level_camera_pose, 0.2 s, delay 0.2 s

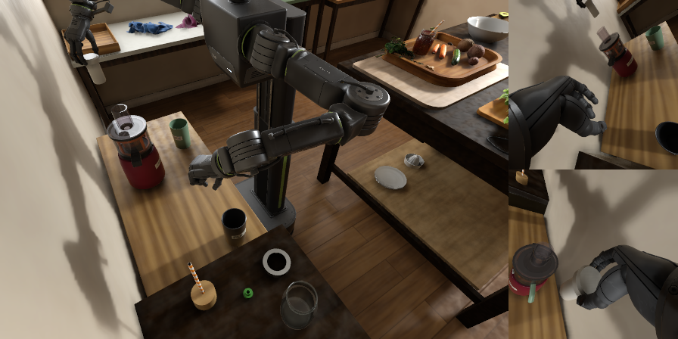R -542 410 887, -1 100 -1, -29 -1 -96, 50, tips 13 8 104, 20 70 106, 6 71 105, -8 34 48, -18 34 43. L -115 517 440, -13 99 6, 90 14 -41, 21, tips 12 -16 104, 17 -61 105, 4 -38 98, -8 -34 55, -18 -33 50. Base. Camera 887, 0 73 68, 100 0 0
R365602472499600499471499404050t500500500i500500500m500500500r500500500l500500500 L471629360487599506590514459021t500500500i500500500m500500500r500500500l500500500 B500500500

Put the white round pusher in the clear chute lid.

R383604450499600499498499400035t499515498i499493500m500492499l500501499 L471629360487599506590514459020r500500499
